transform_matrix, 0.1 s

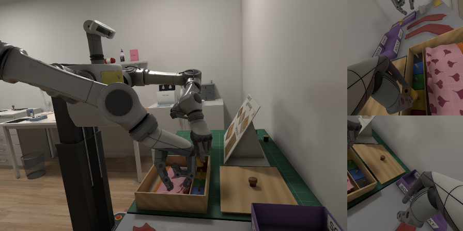R 517 -517 173, 0 0 -100, 94 34 0, 10, tips 16 32 134, 17 69 135, 7 47 80, -11 43 71. L 539 -185 92, 0 0 -100, -45 89 0, 11, tips 15 -31 133, 16 -68 135, 7 -48 68, -11 -47 60. Base. Camera 615 -955 430, -21 96 -21, 98 20 -8
right matrix: -0.343 0.939 -0.001 0.517 0.939 0.343 -0.002 -0.517 -0.001 -0.002 -1.000 0.173; gripper: 0.010; thumb: 0.016 0.032 0.134; index: 0.017 0.069 0.135; middle: 0.007 0.047 0.080; ring: -0.011 0.043 0.071
left matrix: -0.892 -0.452 0.001 0.539 -0.452 0.892 0.000 -0.185 -0.001 0.000 -1.000 0.092; gripper: 0.011; thumb: 0.015 -0.031 0.133; index: 0.016 -0.068 0.135; middle: 0.007 -0.048 0.068; ring: -0.011 -0.047 0.060
base: 0.000 0.000 0.000

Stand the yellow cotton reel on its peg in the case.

right matrix: -0.343 0.939 -0.001 0.517 0.939 0.343 -0.003 -0.517 -0.002 -0.002 -1.000 0.173
left matrix: -0.892 -0.452 -0.026 0.541 -0.452 0.892 0.004 -0.185 0.021 0.015 -1.000 0.084; gripper: 0.000; thumb: 0.015 -0.044 0.130; index: 0.018 -0.055 0.131
